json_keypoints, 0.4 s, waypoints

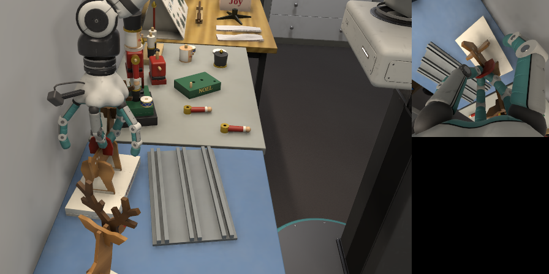R 686 271 135, 0 14 -99, -3 -99 -14, 5, tips 0 -5 145, 70 -23 147, 7 11 144, -7 11 144, -70 -23 147. Base. Camera 454 952 637, 3 -82 -57, -100 -8 6
{"arm": {"points": [686.8, 254.3, 253.7, 686.8, 283.7, 136.7, 686.1, 259.1, 133.2], "thumb": [0.0, -4.9, 145.5], "index": [69.6, -22.9, 147.0], "middle": [7.0, 11.5, 144.4], "ring": [-6.5, 11.3, 144.4], "little": [-69.9, -22.5, 147.0]}, "base": [0.0, 0.0, 0.000]}

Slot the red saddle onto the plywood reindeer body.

{"arm": {"points": [686.7, 252.6, 253.1, 686.6, 279.6, 135.7, 686.1, 259.8, 132.9], "thumb": [0.0, 11.6, 134.5], "index": [69.6, -22.8, 147.1], "middle": [0.1, 0.1, 136.4], "ring": [-0.1, -0.2, 136.2], "little": [-70.1, -22.9, 147.2]}, "base": [0.4, 0.0, 0.000]}
